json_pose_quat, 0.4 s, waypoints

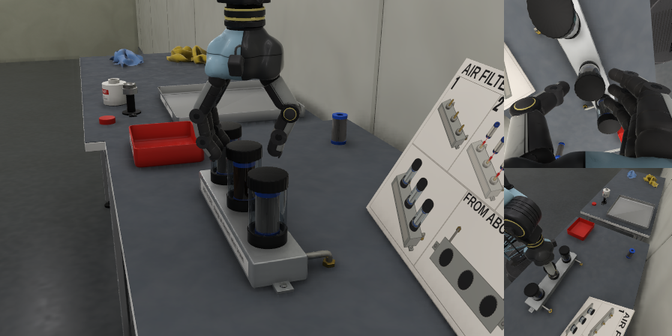R 704 0 150, 0 0 -100, -97 25 0, 70, tips 0 -46 176, 30 43 178, 0 48 178, -30 43 178. Camera 655 -830 425, 6 93 -36, 100 -7 0
{"arm": {"position": [0.704, 0.000, 0.150], "rotation": [0.002, -0.612, 0.791, -0.001], "gripper": 0.070, "thumb": [0.000, -0.046, 0.176], "index": [0.030, 0.043, 0.178], "middle": [0.000, 0.048, 0.178], "ring": [-0.030, 0.043, 0.178]}}

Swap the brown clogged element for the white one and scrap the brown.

{"arm": {"position": [0.702, -0.001, 0.149], "rotation": [0.002, -0.252, 0.968, -0.001], "gripper": 0.067, "middle": [0.000, 0.045, 0.178], "ring": [-0.030, 0.044, 0.178]}}
